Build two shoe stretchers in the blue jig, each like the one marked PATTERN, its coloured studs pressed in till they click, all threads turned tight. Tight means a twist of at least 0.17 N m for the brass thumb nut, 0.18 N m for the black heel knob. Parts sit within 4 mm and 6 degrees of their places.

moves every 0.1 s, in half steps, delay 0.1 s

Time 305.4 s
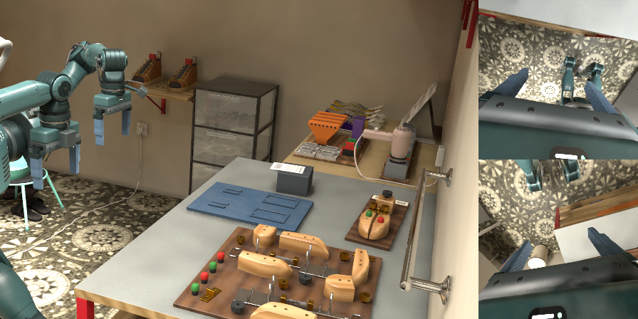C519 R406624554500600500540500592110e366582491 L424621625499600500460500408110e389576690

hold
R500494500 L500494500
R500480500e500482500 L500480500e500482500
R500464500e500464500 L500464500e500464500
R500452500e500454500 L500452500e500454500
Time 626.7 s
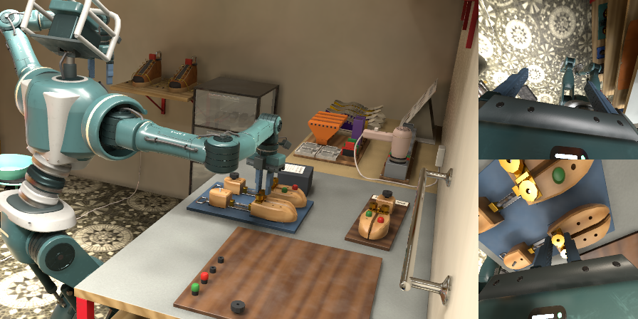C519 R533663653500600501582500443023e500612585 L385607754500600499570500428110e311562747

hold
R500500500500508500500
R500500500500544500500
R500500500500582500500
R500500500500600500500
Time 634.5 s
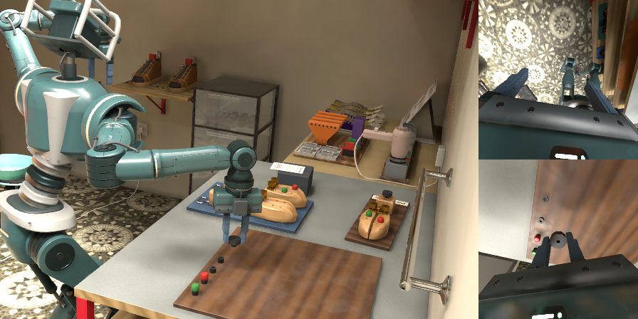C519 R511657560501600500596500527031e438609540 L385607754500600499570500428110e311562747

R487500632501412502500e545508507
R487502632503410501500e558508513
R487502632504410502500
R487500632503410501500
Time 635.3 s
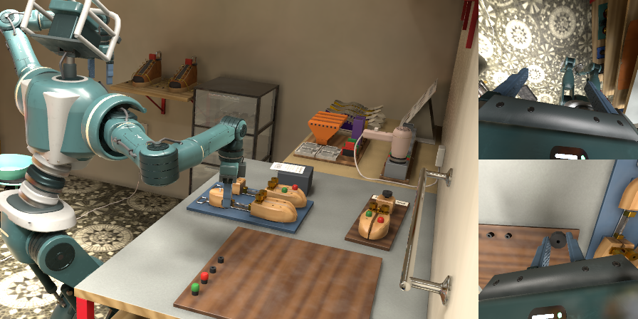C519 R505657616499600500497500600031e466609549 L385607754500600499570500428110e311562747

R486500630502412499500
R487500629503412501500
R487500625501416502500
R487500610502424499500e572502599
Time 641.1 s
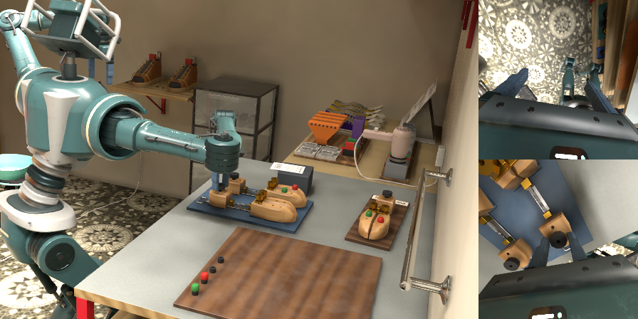C519 R499665661500600500446501416037e500612585 L385608754500600499570500428110e311562747

R500500500500380500500
R502500499500380500500
R502500499500378500500
R500500500500380500500e501492502
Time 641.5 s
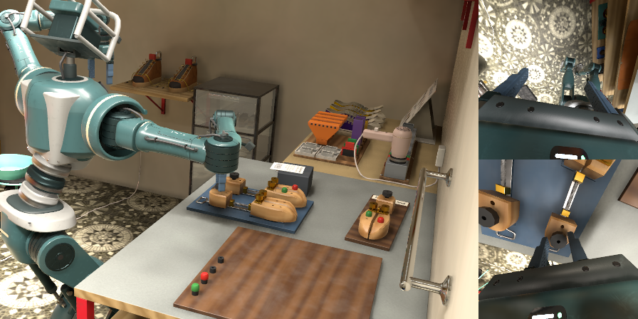C519 R500665660500600501531501405037e500612585 L385607754500600499570500428110e311562747

R500500500500378500500
R500500500500380500500
R500502500500382500500
R500500500500380500500
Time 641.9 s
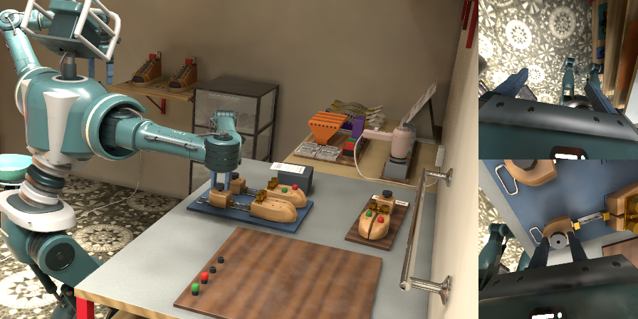C519 R500665660500600501594500465037e500612585 L385607754500600499570500428110e311562747

R500498500499380498500
R500500500499378498500
R500500500498378501500
R500500500498380501500e502494499
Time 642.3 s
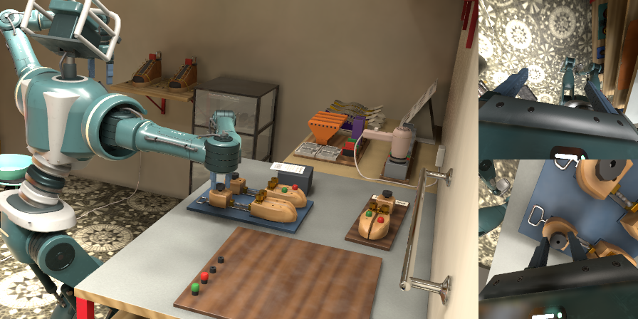C519 R500665661501600501586499550037e500612585 L385607754500600499570500428110e311562747

R500500500500378500500
R500500500500378500500
R500500500498380501500
R500500500500380500500
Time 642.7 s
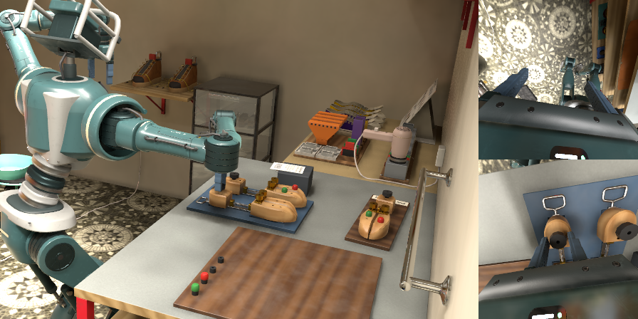C519 R500665660500600501515499599037e500612585 L385607754500600499570500428110e311562747

R500500500500378500500
R500500500500378500500e501494502
R500500500497378499500
R500500500499378498500
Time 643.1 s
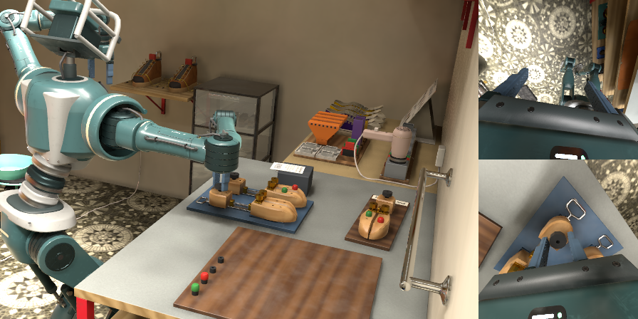C519 R500665661500600501433499574037e500612585 L385607754500600499570500428110e311562747

R500502500500388500500
R500500500500430500500
R500500500500474500500
hold
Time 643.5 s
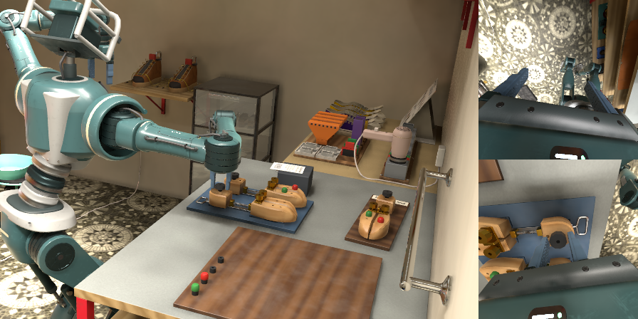C519 R500665661500600501402500518037e500612585 L385607754500600499570500428110e311562747

hold
R500500500500500500488
hold
hold
hold
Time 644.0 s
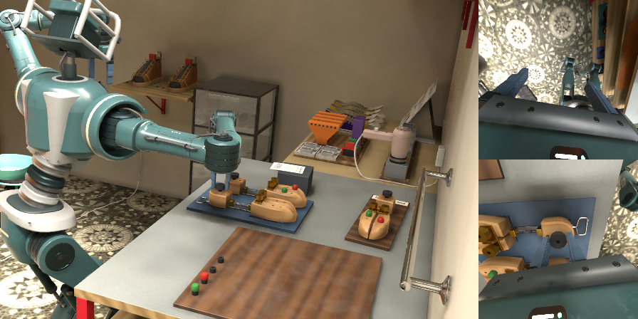C519 R500665661500600501402500518031e500612584 L385607754500600499570500428110e311562747

R500500500500508500500
R500500500500546500500
R500500500500588500500
R500500500500608500500
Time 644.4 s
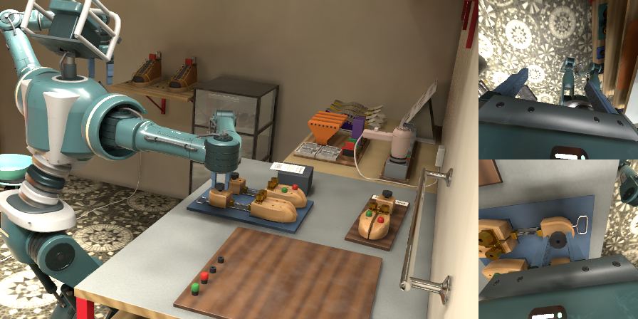C519 R500665661500600501405500531031e500612585 L385607754500600499570500428110e311562747

R500500500500612500500e502494499
R500500500500612500500
R498500501500614500500
R498500501502612499500
